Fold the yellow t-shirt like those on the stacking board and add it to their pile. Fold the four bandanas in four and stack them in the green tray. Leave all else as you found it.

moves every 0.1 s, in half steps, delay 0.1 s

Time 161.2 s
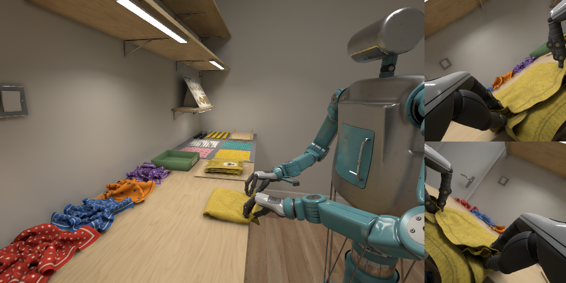C513 R540605452443579476420440491000t515535626i520550625m504552626e639574517 L532605413449579535576560475000t515463626i521448626m504449626e597561323

R518490502 L518490504
R522496501 L523498506
R525502500 L524502504
R523504499 L524504504
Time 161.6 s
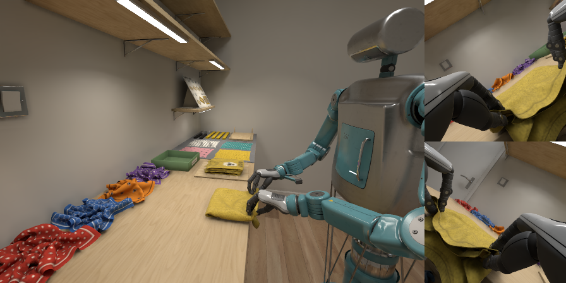C513 R543603452444579476420440491000t515535626i520550625m504552626e641573518 L536603414449579535576560475000t515463626i521448626m504449626e598561322

R519504498 L520504503
R513502499 L514504503
R508502500
hold
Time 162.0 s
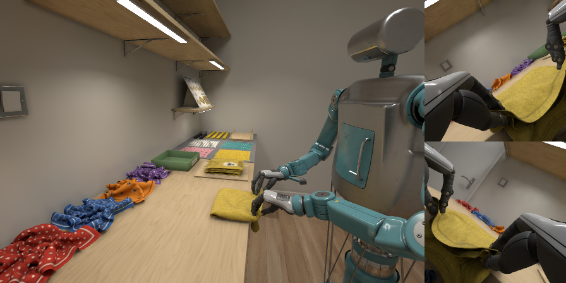C513 R547604452443579476420440491000t515535626i520550625m504552626e645573518 L540604414449579535576560475000t515463626i521448626m504449626e600563322

hold
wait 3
Rt502521492i500488495 L500498500t502479493i499513495
R500498500t502516495i500493497m500497498 L500496500t501484495i499509497m500504498
R500496500t501504498i500507501m500505499 L500494500t500497498i500497500m500496499
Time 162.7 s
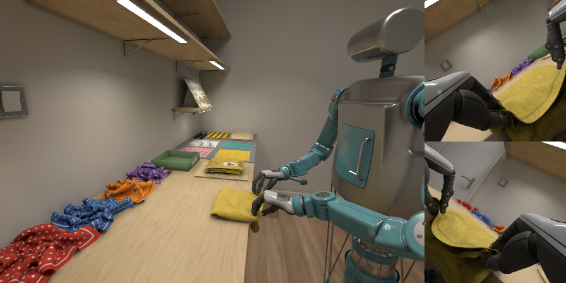C513 R548604452443579476420440491000t515535626i521550625m504552626e645573518 L540604414449579535576560475000t515462626i522448626m504449626e600563322

R500494498t500505499m500502500 L500494500t500496498i499499499m500498499
R504494499t500498499i499509500m500507500 L504496499t500502498i500490500m501493499
R506496499t500491499i500514499m501512500 L506496499t500508498i500485498m501487499
R508496500t500483498i500517498m501516499 L511498498t501515498i499478496m501480499
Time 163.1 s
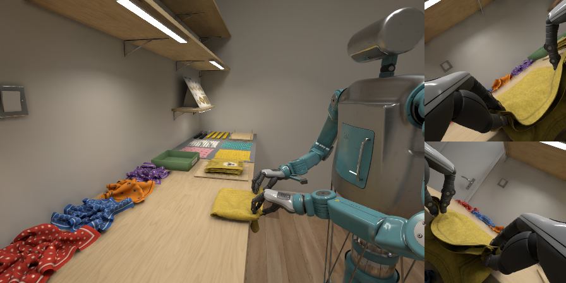C513 R548603452443579476420440491004t515537625i521557626m504556625e645573519 L540603414449579535576560475002t515463625i521447626m504446625e600562322

R510496500t500482500i500516500m500515500 L511498498t500518500i499480498m500482500
R511496498t500482500i500515500m500516500 L510496500t500518501i500483501m500484501e497496495
R511496498t500483501i500515501m500517501 L508496500t500517501i500486502m499485501
R509496498t500482500i500517500m500518500 L509496498t500517500i501485501m500484500
